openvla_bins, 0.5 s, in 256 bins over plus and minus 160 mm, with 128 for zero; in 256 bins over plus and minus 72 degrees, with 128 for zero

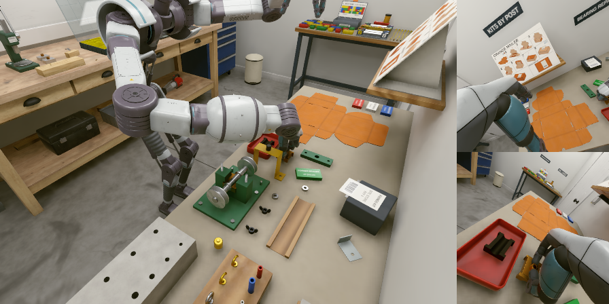R 235 6 1012, 1 78 62, 61 -50 62, 3, tips 24 39 133, 27 70 134, 9 54 87. L 292 -571 1021, 0 78 62, -91 -26 33, 119, tips 22 14 152, 30 -130 154, 6 -130 154. Base. Camera 656, 0 -78 -63

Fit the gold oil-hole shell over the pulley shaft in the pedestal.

128 120 121 128 128 128 0 128 128 128 129 128 128 128 128 122 128 128 128 128 128 128 255 128 128 128 128 128 128 128 128 128 128 128 128
